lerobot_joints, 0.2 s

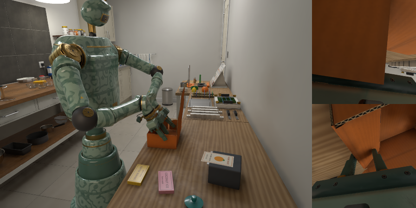R joints 42 35 -67 111 47 -83 95, 465 -106 67, 50 19 -85, -2 98 21, 41. L joints 70 25 -117 104 32 -89 139, 473 102 36, 72 1 -69, -2 100 -1, 2. Torso joints 362. Base. Camera 651 -996 500, -24 93 -28, 97 24 -3
{"right_j1.pos": 41.8, "right_j2.pos": 35.1, "right_j3.pos": -67.3, "right_j4.pos": 110.8, "right_j5.pos": 46.8, "right_j6.pos": -83.1, "right_j7.pos": 95.5, "right_grip.pos": 37, "left_j1.pos": 70.4, "left_j2.pos": 25.2, "left_j3.pos": -116.5, "left_j4.pos": 104.4, "left_j5.pos": 32.5, "left_j6.pos": -88.6, "left_j7.pos": 139.5, "left_grip.pos": 2, "t1.pos": 362.2, "forward.pos": 0.0, "left.pos": 0.0, "turn_left.pos": 0.0}

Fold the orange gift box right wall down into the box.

{"right_j1.pos": 43.1, "right_j2.pos": 29.5, "right_j3.pos": -70.1, "right_j4.pos": 106.5, "right_j5.pos": 46.7, "right_j6.pos": -94.6, "right_j7.pos": 97.4, "right_grip.pos": 36, "left_j1.pos": 69.9, "left_j2.pos": 25.2, "left_j3.pos": -117.3, "left_j4.pos": 102.9, "left_j5.pos": 30.7, "left_j6.pos": -86.1, "left_j7.pos": 139.6, "left_grip.pos": 1, "t1.pos": 361.1, "forward.pos": 0.0, "left.pos": 0.0, "turn_left.pos": 0.0}
